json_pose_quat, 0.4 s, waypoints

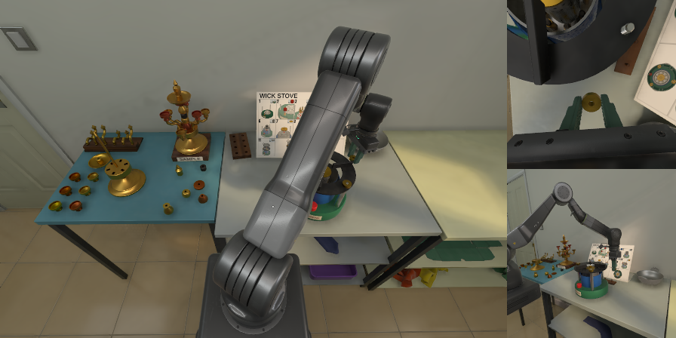R 542 -391 938, 0 0 -100, 96 29 0, 29. Base. Head 0 48. Camera -89 -3 1575, 67 0 -75, 0 -100 0
{"arm": {"position": [0.542, -0.391, 0.938], "rotation": [0.001, -0.594, -0.805, -0.001], "gripper": 0.029}, "base": [0.000, 0.000, 0.000], "head": [0.001, 0.839]}

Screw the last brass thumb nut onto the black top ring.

{"arm": {"position": [0.550, -0.330, 1.005], "rotation": [0.004, -0.596, -0.803, -0.001], "gripper": 0.025}, "head": [0.002, 0.836]}
